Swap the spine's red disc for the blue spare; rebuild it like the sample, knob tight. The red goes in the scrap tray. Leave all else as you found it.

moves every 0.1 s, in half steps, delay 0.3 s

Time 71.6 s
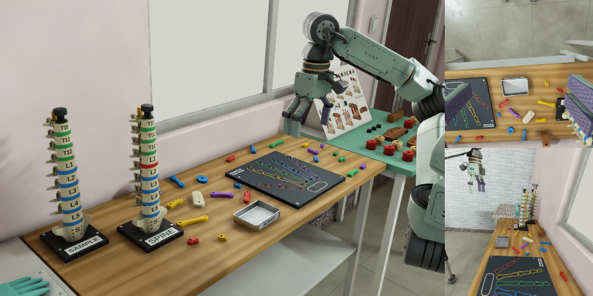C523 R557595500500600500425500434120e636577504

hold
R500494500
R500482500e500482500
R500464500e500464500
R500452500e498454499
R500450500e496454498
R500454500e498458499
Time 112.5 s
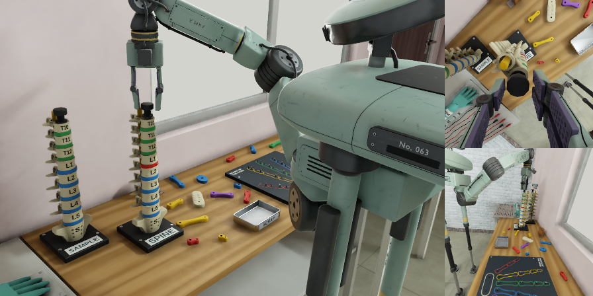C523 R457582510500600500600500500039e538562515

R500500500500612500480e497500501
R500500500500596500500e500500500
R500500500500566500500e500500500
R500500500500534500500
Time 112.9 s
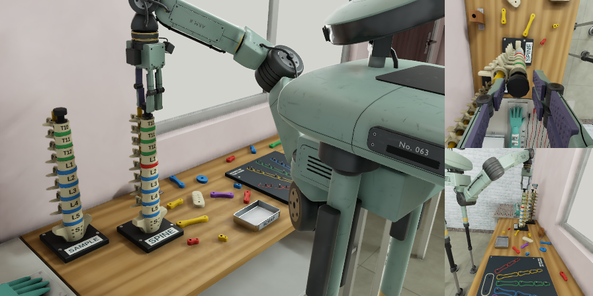C523 R457583510500600500568500427039e538562515

hold
hold
hold
R501500498500486500500
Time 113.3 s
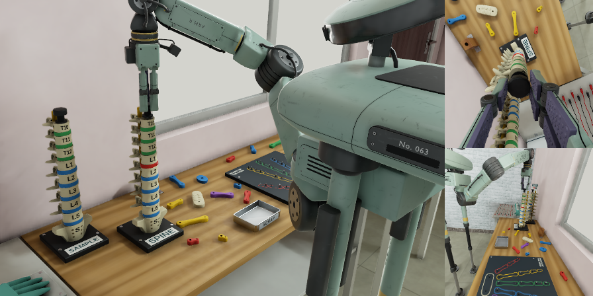C523 R457583510500600500532501405030e538561515

R501500498500466500500
R501500498500432500500
R501498498498400499500e492512507
R501498498498388499500e497504501
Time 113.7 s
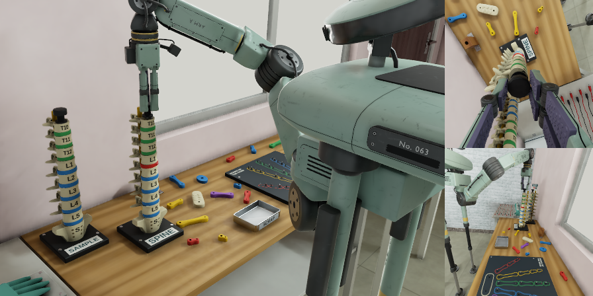C523 R457583510500600501538501407030e538561515

R501498498500384500500e500500500
R501498498501382498500e498500499
R502498496501382498500e498498499
R502498496501382498500e499498497
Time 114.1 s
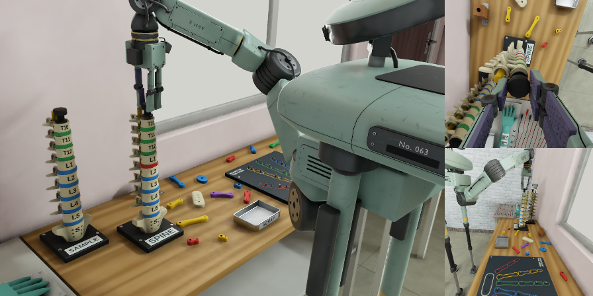C523 R457583510499600500588501453030e537564516

R502498496499382497500e499498497
R504498497499382497500e498498499
R504498497501382498500e500498500
R504498497501382498500e498498499
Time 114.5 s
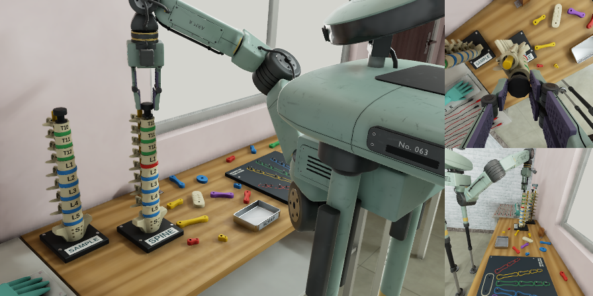C523 R457583510499600500594501534030e537564516

R504498497501384498500e499496497
R503498499502384496500e497498496
R503498499502384496500e496498498
R503498499503380499500e498498499
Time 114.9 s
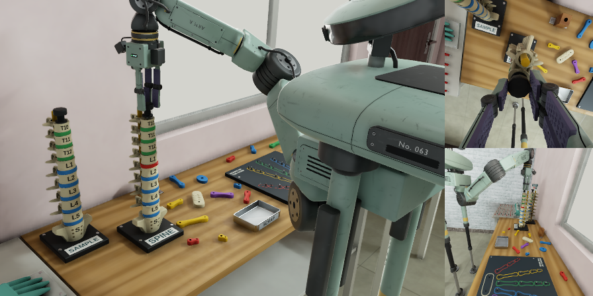C523 R457583510499600500547501588030e537564516

R503496499503384499500e501496498
R503496499503384499500e502496496
R503496499503384499500e502496496
R503496499503384499500e501498498
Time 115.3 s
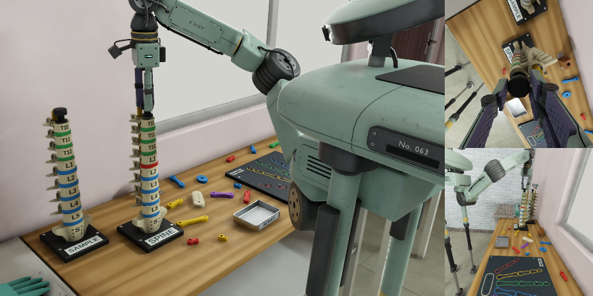C523 R457582510499600499456501590030e536564516

R502496501502384501500e503498499
R502496501502384501500e503498499
R502498501500386500500e501498498
R500500500501386498500e500498500
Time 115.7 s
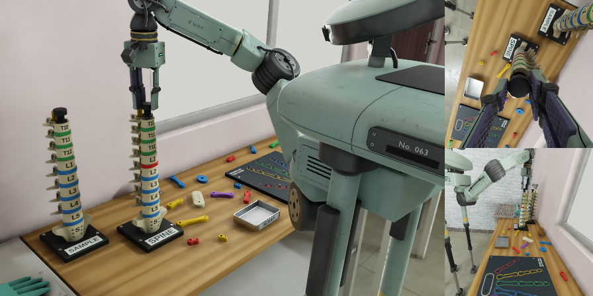C523 R457582510500600500404500527030e536563516

R500500500501384498500e500498500
R500500500500382500500e500500500
R500500500500384500500e500500500
R500500500500386500500e498500499
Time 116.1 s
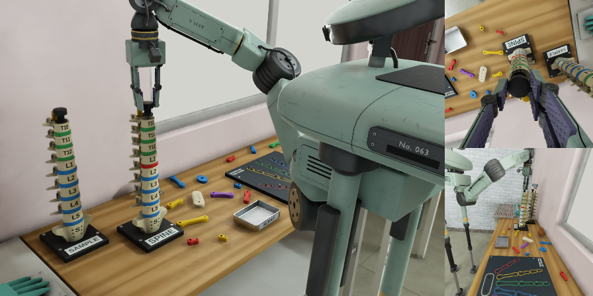C523 R457582510500600500415500447030e537563516

R500500500501392498500e498498499
R500500500501432498500
R500498500500472500500
R500500500
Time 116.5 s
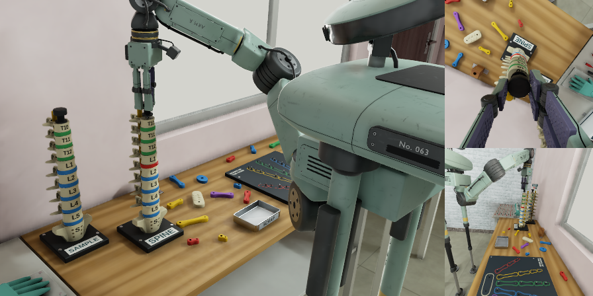C523 R457582510500600500482500402030e537563516

hold
hold
R500498500
R500496500
R500492500e503492495
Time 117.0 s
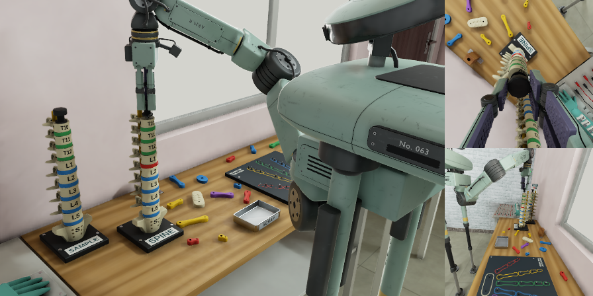C523 R457582510500600500504500400030e536563516

R502490496499500502500e506490494
R505492487
R510496473499502502500
R515506456501504498500e506506506
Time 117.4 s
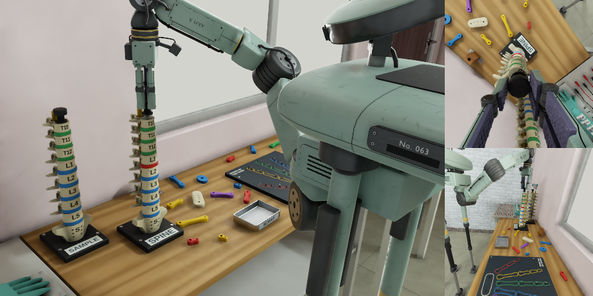C523 R457581510499600500503500400030e536563516

R520518438e501512510
R520538429499504497500e499530520
R523556428498506499500e504534522
R523572428498506499500e511530522
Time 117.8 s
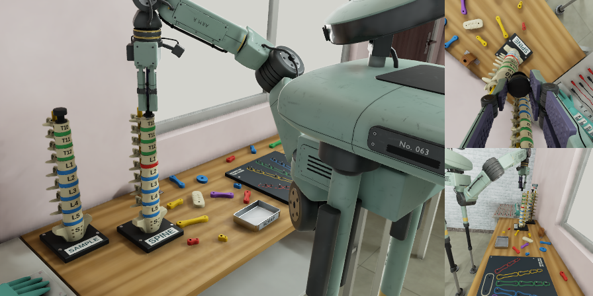C523 R459581503499600501502501400030e538562516

R522578430498506499500e514522517
R522582434498506499500e510520515
R520582442498506499500e507520513
R515588456497506501500e506526514
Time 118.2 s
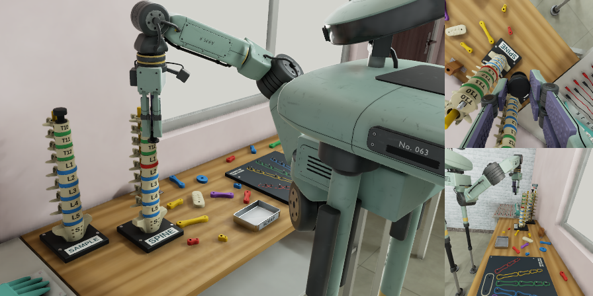C523 R464594487500600501498501400030e540568520

R508596473497506501500e505532516
R502602488498506499500e503536520
R502604496e501538519
R500606500499504502500
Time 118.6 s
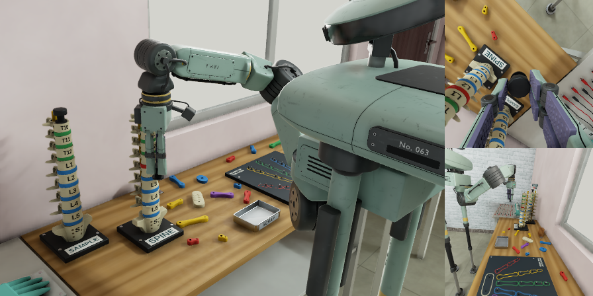C523 R468612476500600501493501400030e541572522

R500608500499506502500
R500606500500506500500
R500606500500504500500
R500606500499504502500
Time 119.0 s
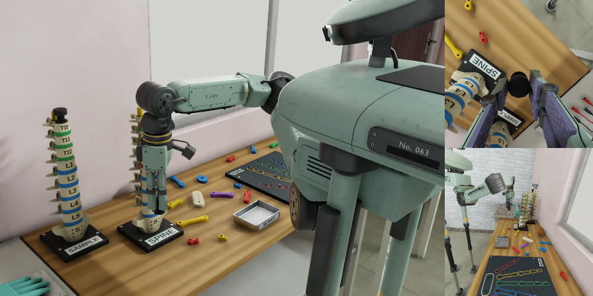C523 R468634476500600500489500401030e541580526

R500604500499506502500
R500588500
R500572500
R500550500502502501500
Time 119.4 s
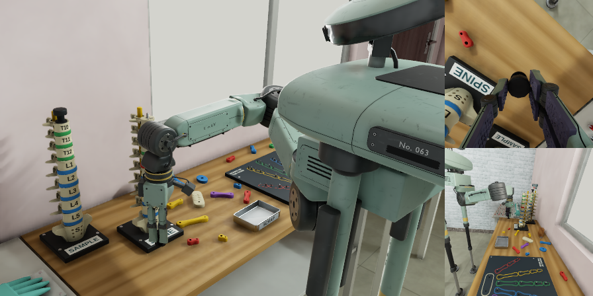C523 R468657476500600500486500401030e540590529

R500528500
R500514500
R500508500
hold
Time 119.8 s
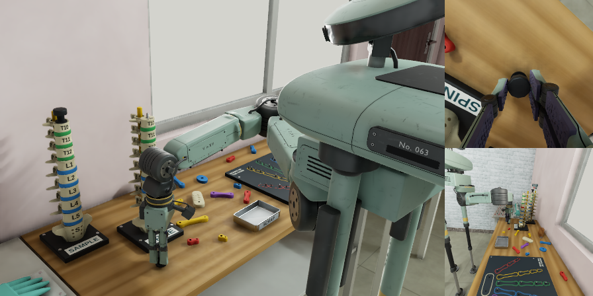C523 R468671476500600501484501401030e538597531

hold
R500500500
hold
hold
hold
R500500500500500500511
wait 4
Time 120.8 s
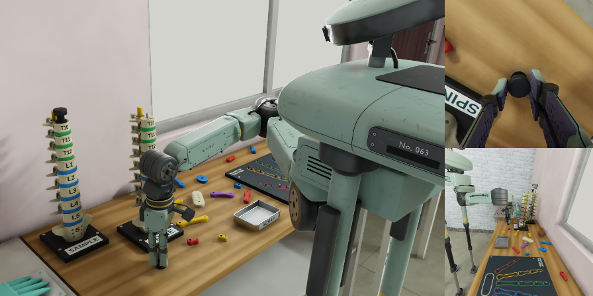C523 R468672476500600501484501401030e538598531

hold
hold
hold
R500498500500500500521
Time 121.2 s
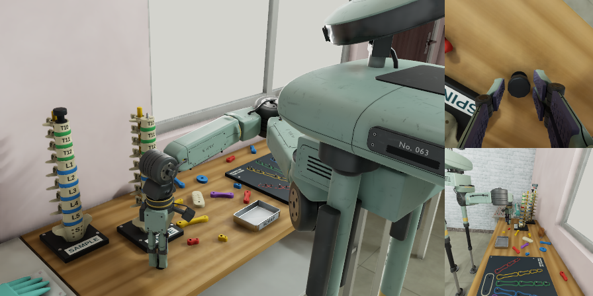C523 R468672476500600501484501401041e538598531

R500488500
R500472504501502503500
R500454509504508509500
R499442515506514514500
R498436521509520521500
R497438526512522525500
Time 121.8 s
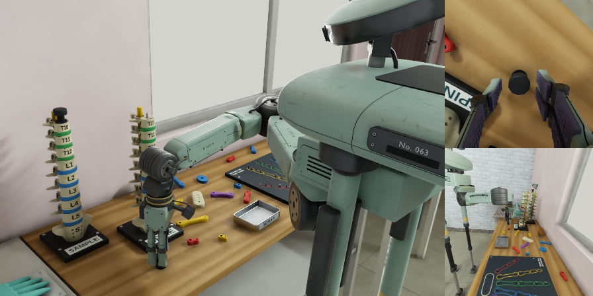C523 R468669476499600501483501401053e538596531

R497440526514522525500
R499438527514524525500
R499440527514524525500
R496440528514524525500e531498501
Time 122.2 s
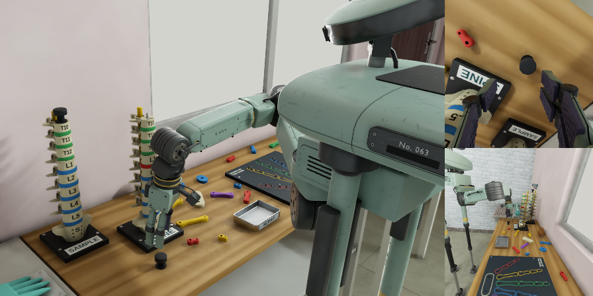C523 R467656480486599508470504405062e547589530

R496440528512524525500e523510503
R496440528512524525500e524494497
R499438527514524525500e528474490
R498438529514522525500e522484493
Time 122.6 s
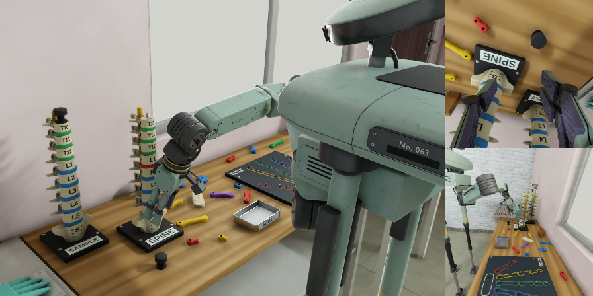C523 R467643486470593522453506412062e556583529

R496438532512522525500e510508503
R493442539510518519500e507514504
R487444550507512513500
R480454555505506507500
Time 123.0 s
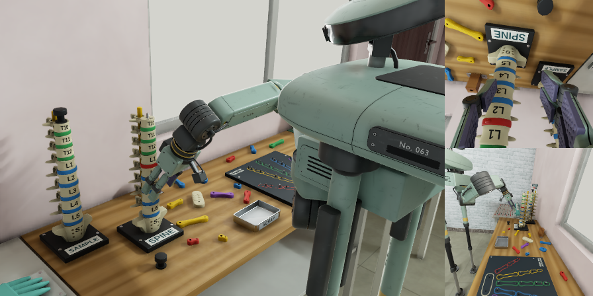C523 R467630492459583536438503422062e561581528

R473470551503504504500
R468488542
R471496532
R479498523
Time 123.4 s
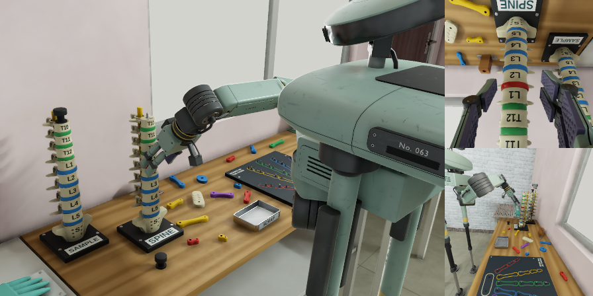C523 R464618501454577545430500428062e564583528

R486500513
R493500505
hold
hold
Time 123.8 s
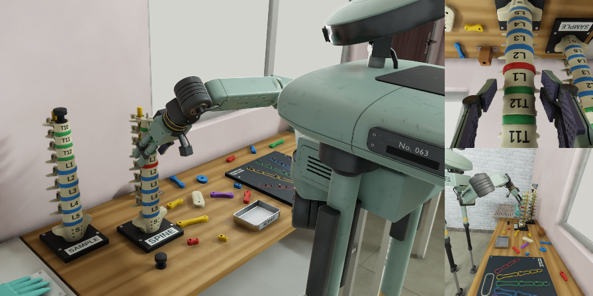C523 R458617509454577545430500429062e562583528

R500500500500500500471
hold
hold
hold
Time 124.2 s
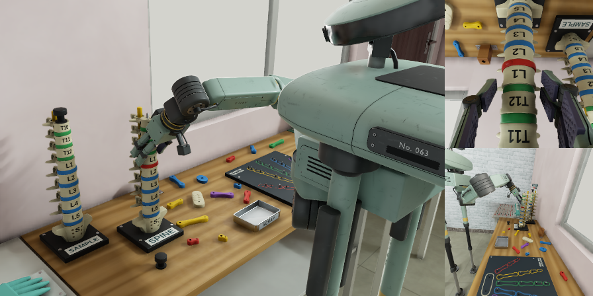C523 R457617509454577545430500429062e562583528

hold
hold
hold
hold
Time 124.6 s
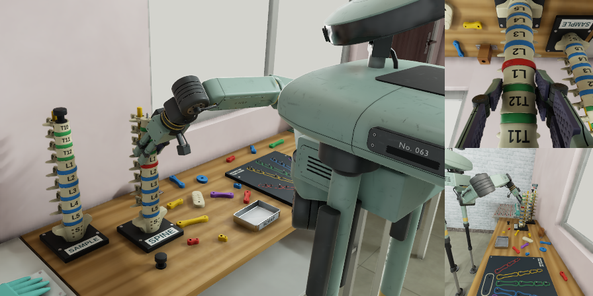C523 R457617509454577545430500429045e562583528

hold
hold
R500498500
R500492500
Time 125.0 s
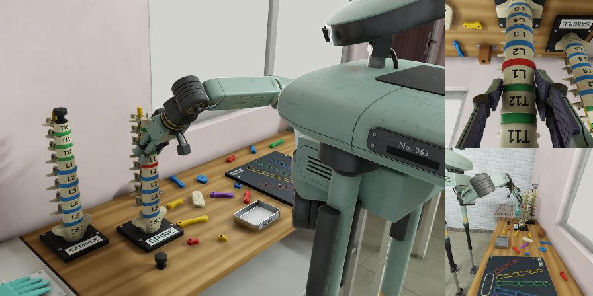C523 R457617509454577545430500429045e562583528

R500482500
R500472500
R500462500
R500452500
R500444500
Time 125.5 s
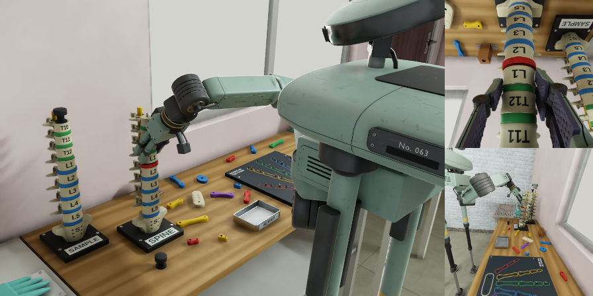C523 R457616509454577545430500429045e562582528

R500442500e494482494
R500440500
R500440500
R500442500
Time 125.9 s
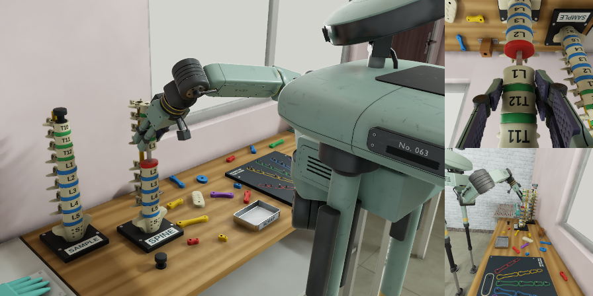C523 R457606509454577545430500429045e561579526

R500442500
R500440500
R500442500
R499442497
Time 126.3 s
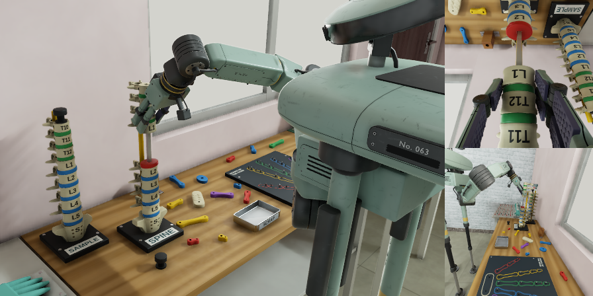C523 R458594509454577545430500429045e560574525

R497448494
R492456485
R486468472502502501500e471480487
R478484456e446494494
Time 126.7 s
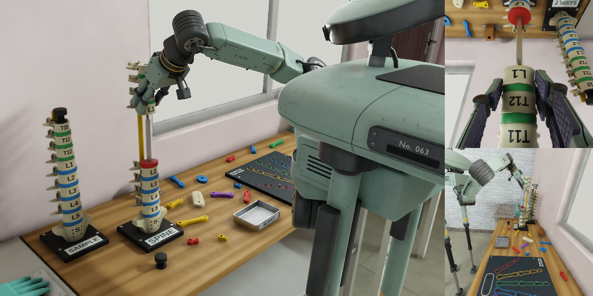C523 R457583509454577545430500429045e559569522

R472496446500504500500e437496495
R467508435e438484485
R464514428500504500500e443478476
R463520426e429494480
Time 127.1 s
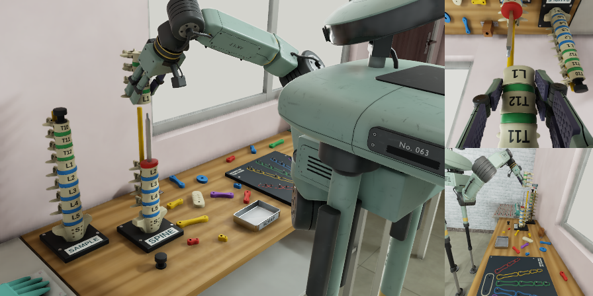C523 R455574504455576546429500429045e552565519

R464524431499502502500e425502483
R470538438499504502500e439502483
R475552446500504500500
R480570457500504500500e459510492
